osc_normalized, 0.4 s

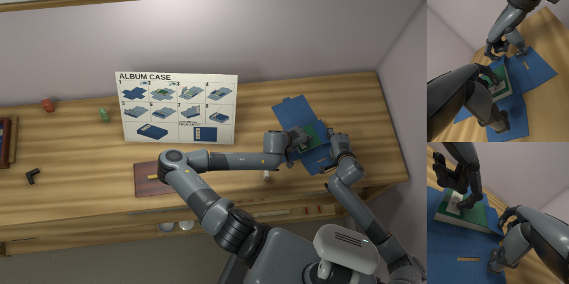R 591 39 798, 27 11 -96, 87 39 29, 29, tips 17 15 108, 27 78 108, 6 44 75, -13 40 67. L 525 159 807, 9 -4 -100, -86 49 -10, 38, tips 17 -9 114, 27 -83 116, 6 -44 75, -13 -40 66. Base. Camera -114 195 2209, 34 17 -93, 44 -90 0

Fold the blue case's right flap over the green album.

[-0.002, -0.004, -0.009, 0.000, 0.000, 0.000, 0.42, 0.000, 0.000, 0.000, 0.000, -0.011, 0.004, 0.000, 0.000, 0.000, 0.000, 0.000, 0.000, -0.006, 0.009, 0.033, -0.012, -0.030, -0.004, 0.21, 0.000, 0.000, 0.000, 0.000, 0.000, 0.000, 0.000, 0.000, 0.000, 0.000, 0.000, 0.000, 0.000, 0.000, 0.000]
